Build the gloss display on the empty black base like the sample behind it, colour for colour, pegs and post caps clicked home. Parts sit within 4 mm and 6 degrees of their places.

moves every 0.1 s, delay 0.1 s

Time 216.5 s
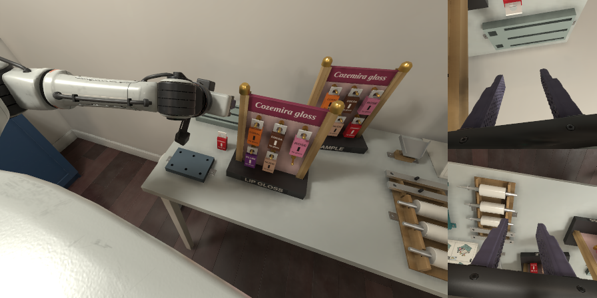C549 R603565270509597524406500535046e626527190 L500590374529557577407500536059e405545321 E528549

L500531500
L500532500
L500531500
L500532500e504510500
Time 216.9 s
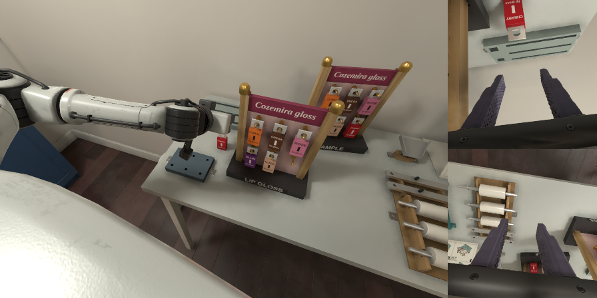C549 R603565270509597524406500535046e626527190 L500603374529557577407500536059e406551321 E528549

L500532499e504510500
L500531499e505513499
L499532500e505513499
L500532500e506513499
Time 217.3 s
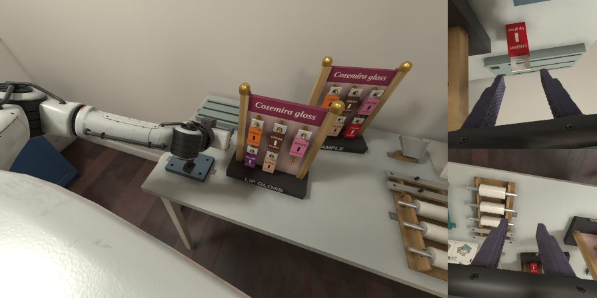C549 R603565270509597524406500535046e626527190 L500619374529557577407500536059e408556321 E528549

L500530500e506512499
L500526500
L500521500
L500512499
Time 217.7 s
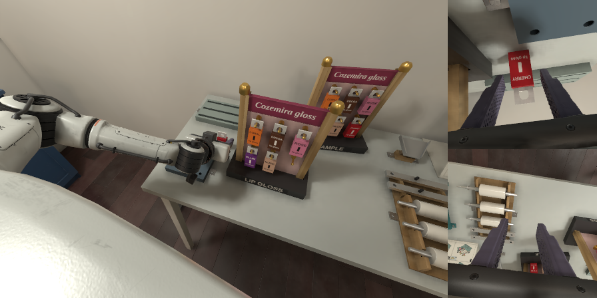C549 R603565270509597524406500535046e626527190 L500630374529557577407500536059e411562320 E528549

hold
hold
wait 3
L500499501
hold
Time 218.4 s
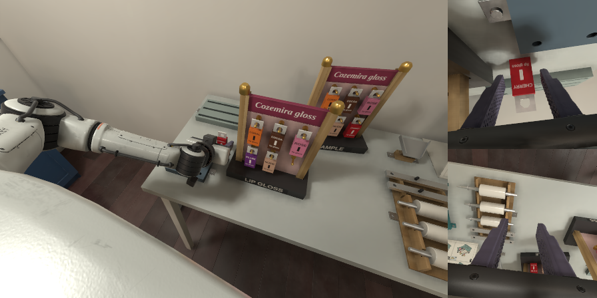C549 R603565270509597524406500535046e626527190 L500633373530557577407500536059e412563320 E528549

hold
hold
L500500500500500500473
hold
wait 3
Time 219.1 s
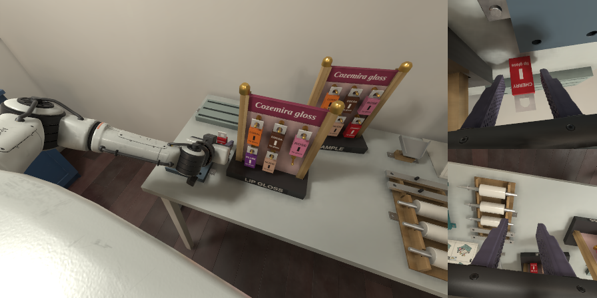C549 R603565270509597524406500535046e626527190 L500633374530557577407500536051e411563320 E528549

hold
hold
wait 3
L500489500
L500476500
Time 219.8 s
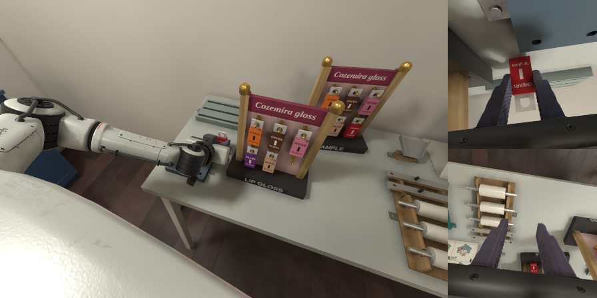C549 R603565270509597524406500535046e626527190 L500632374530557576407500536034e411563320 E528549

L500469500
L500467500
L500466501e495482503
L500466500
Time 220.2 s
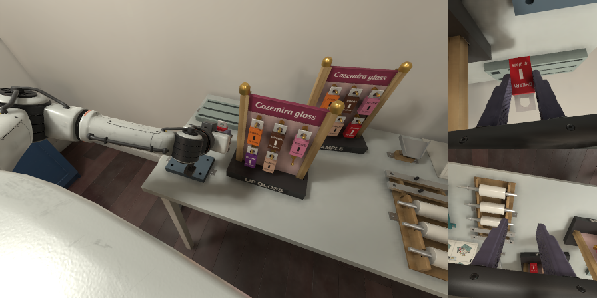C549 R603565270509597524406500535046e626527190 L500619374530557576407500536034e409558320 E528549

L500466500
L500466500
L500466501
L500467500
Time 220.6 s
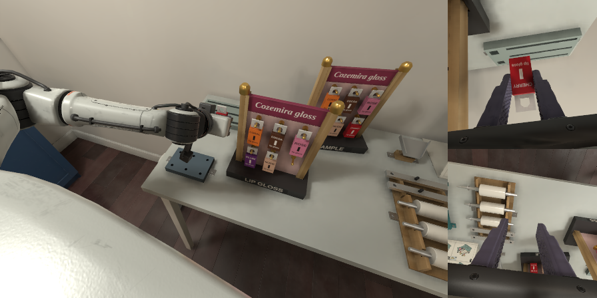C549 R603565270509597524406500535046e626527190 L500605374530557577407500536034e406552321 E528549

L499468499
L497472497
L492483489
L487496482e487493493
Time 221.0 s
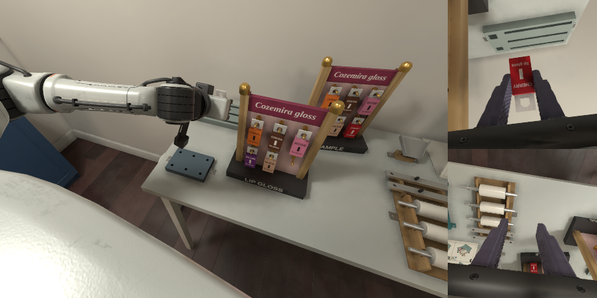C549 R603565270509597524406500535046e626527190 L499591372530557577407500536034e404547321 E528549

L485507474500500500500
L488515468
L501522462
L517527458
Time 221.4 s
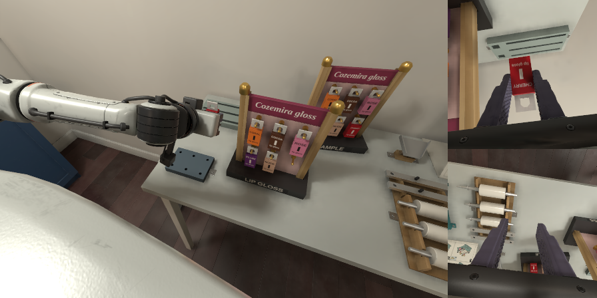C549 R603565270509597524406500535046e626527190 L493594360530557577407500536034e399546317 E528549

L531528458
L539528460e560534519
L544527464e567533514
L549525468e568533506
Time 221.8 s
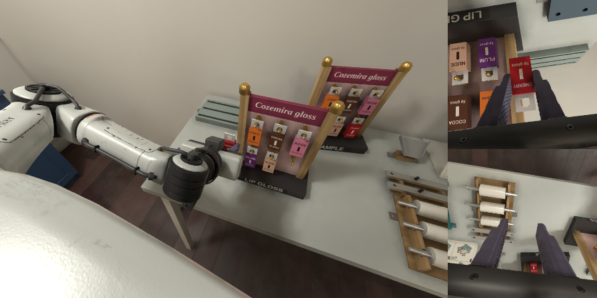C549 R603565270509597524406500535046e626527190 L505605344530557577407500536034e417559324 E528549

L553522473e567530498
L556519479e563524492
L556516485e556516490
L552513490e548510488
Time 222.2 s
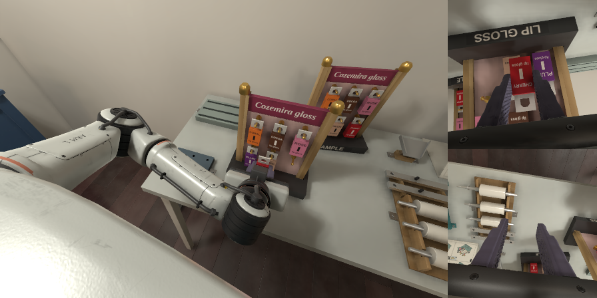C549 R603565270509597524406500535046e626527190 L531616331529557577406500535034e447572324 E528549

L540509494e534506490
L526506497
L513503499
hold
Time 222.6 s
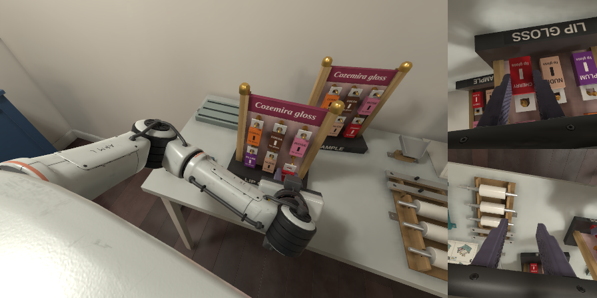C549 R603565270509597524406500535046e626527190 L546620328529557577406500535034e463576319 E528549

hold
hold
L502500503
L503500506
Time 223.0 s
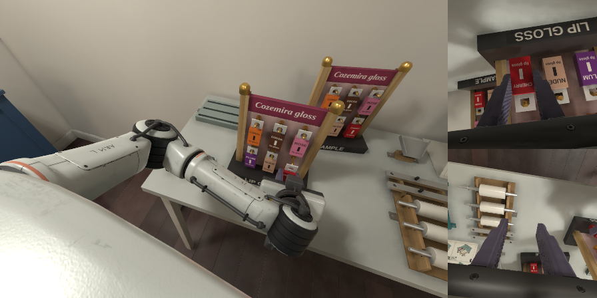C549 R603565270509597524406500535046e626527190 L546620329530557576407500536034e464576319 E528549

L504500509
L504500511
L504500511
L503500509
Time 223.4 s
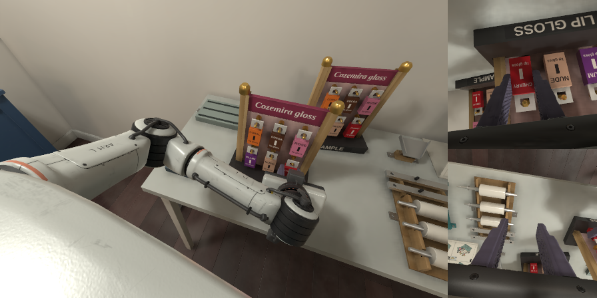C549 R603565270509597524406500535046e626527190 L548620333529557576407500536034e464575319 E528549

L502501506
L501502504
L501502502
hold
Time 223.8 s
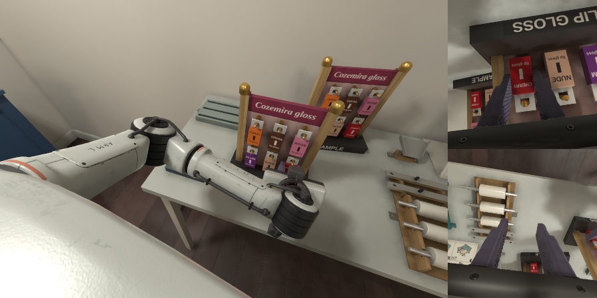C549 R603565270509597524406500535046e626527190 L549621335529557576407500536034e463575319 E528549

hold
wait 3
L500500499
hold
hold
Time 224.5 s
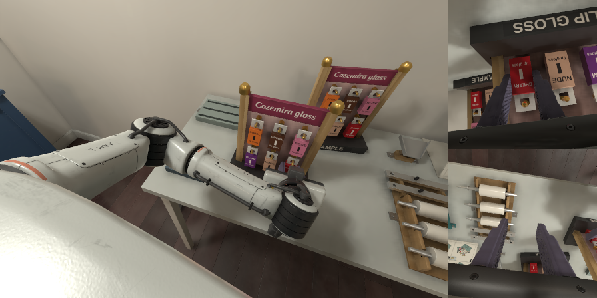C549 R603565270509597524406500535046e626527190 L549621335530557576407500536034e463575319 E528549

hold
L500500500500500500513
hold
hold
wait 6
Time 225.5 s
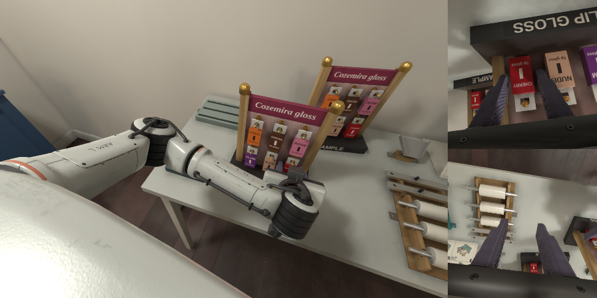C549 R603565270509597524406500535046e626527190 L549621335530557576407500536047e463575319 E528549

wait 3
L498497494
L494493483e503499500
L490489475e503499500
L487487474500501501500
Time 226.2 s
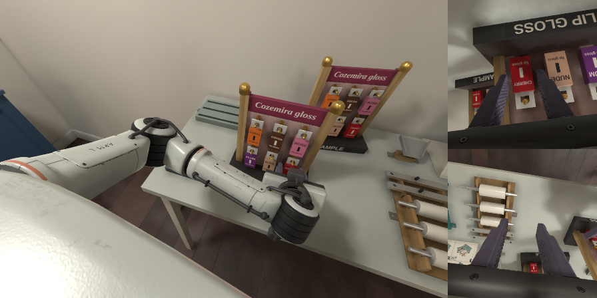C549 R603565270509597524406500535046e626527190 L548619331530557576407500536047e464575319 E528549

L482487483499505501500
L475488498499509502500
L466487510499513503500
L458485516497518503500e422466519
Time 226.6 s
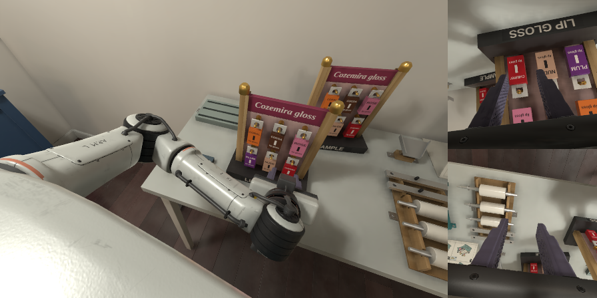C549 R603565270509597524406500535046e626527190 L539613325535558573410499543047e457573322 E528549

L454483517497520503500e407457510
L454483516497520504500e404454494
L455483516497520504500e407454476
L456482516497520504500e413455462
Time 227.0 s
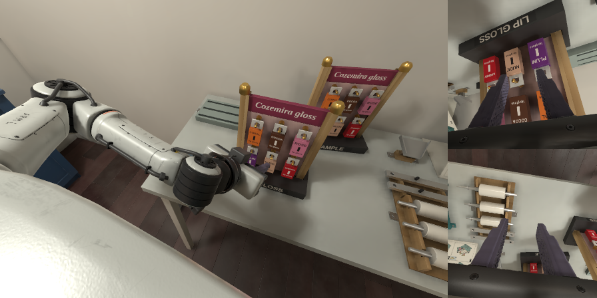C549 R603565270509597524406500535046e626527190 L520607332551563558426497567047e420556326 E528549

L457481515497520504500e425461452
L462480514497519503500e442471452
L468480513498517502500
L473482511498516502500
